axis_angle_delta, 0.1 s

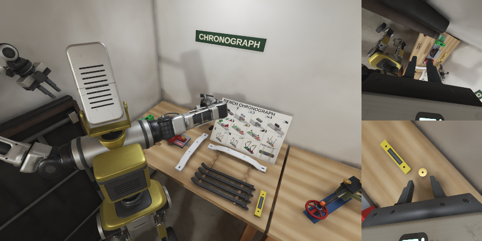R 415 -622 74, 48 2 -88, 2 -100 -1, 42. L 330 181 503, 15 -38 -91, 64 -66 38, 26. Base. Camera -547 -17 886, 72 -34 -61, -43 -90 -1

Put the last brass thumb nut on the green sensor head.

right position: 0.2 -0.3 -0.5; rotation: -0.30 -0.95 0.02 1.3
left position: 0.0 0.0 0.0
base: 0.0 0.0 0.0
